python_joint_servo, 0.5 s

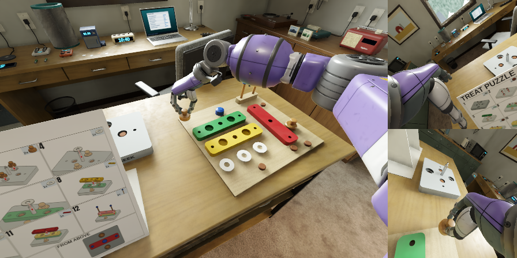R joints 110 53 -82 82 102 -56 -33, 600 -216 76, 0 0 -100, 57 82 0, 16, tips 15 29 124, 23 61 125, 6 59 125, -10 41 58. L joints 142 82 -70 105 89 -95 23, 453 398 348, 0 0 -100, -100 0 0, 96, tips 15 12 123, 21 -106 124, 4 -106 125, -13 -107 122. Torso joints 361. Base. Head -27 45. Camera 178 -37 442, 62 -32 -71, -46 -89 0
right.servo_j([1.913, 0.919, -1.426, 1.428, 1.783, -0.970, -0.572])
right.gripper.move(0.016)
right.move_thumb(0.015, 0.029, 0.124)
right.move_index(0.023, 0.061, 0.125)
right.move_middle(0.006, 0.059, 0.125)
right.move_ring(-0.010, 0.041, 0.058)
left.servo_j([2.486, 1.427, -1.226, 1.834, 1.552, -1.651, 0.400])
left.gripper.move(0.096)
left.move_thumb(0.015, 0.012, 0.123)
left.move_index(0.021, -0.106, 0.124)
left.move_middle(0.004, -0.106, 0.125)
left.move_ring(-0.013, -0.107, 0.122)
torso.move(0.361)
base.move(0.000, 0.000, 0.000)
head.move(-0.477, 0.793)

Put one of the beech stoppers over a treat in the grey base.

right.servo_j([1.999, 0.725, -1.473, 1.506, 1.750, -0.994, -0.461])
right.gripper.move(0.001)
right.move_thumb(0.016, 0.041, 0.121)
right.move_index(0.022, 0.055, 0.124)
right.move_middle(0.006, 0.053, 0.123)
right.move_ring(-0.010, 0.043, 0.056)
left.servo_j([2.487, 1.427, -1.225, 1.832, 1.553, -1.652, 0.399])
